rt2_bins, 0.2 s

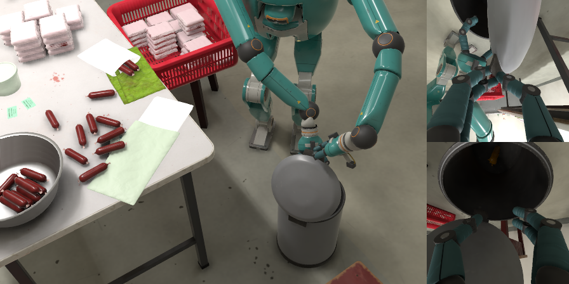R 541 188 414, 55 16 -82, -32 95 -3, 53, tips 0 -36 146, 12 34 147, -12 33 147. L 594 201 597, -31 -55 -77, 81 -58 8, 0, tips 0 5 145, 12 -12 148, -12 -6 145. Camera 1682 236 1848, -63 -23 -74, -25 96 -8

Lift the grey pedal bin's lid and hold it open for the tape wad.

0 128 128 128 128 128 128 148 128 128 128 128 128 128 128 128 128 128 128 128 128 128 128 255 128 128 128 128 128 128 128 128 128
